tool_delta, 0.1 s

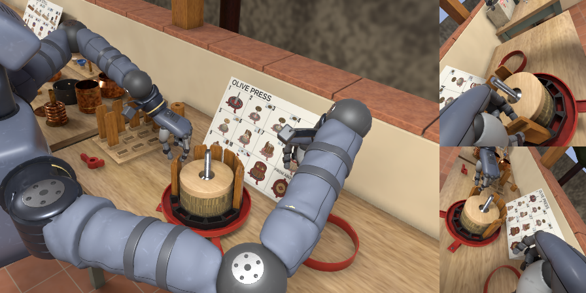R 185 512 660, 0 100 0, -27 0 96, 49, tips 15 3 125, 15 90 125, 6 44 75, -10 40 66, -22 39 60. L -90 626 876, 2 100 0, -97 2 25, 11, tips 15 -27 124, 16 -61 125, 6 -45 62, -10 -42 56, -22 -42 51. Base. Camera 833, 2 56 83, 100 -4 0

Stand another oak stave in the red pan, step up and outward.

R500500500t500500500i500500500m500500500r500500500l501500499 L487513473500500503518t500515500i499482500m500501507r500501502l500502505 B500500500
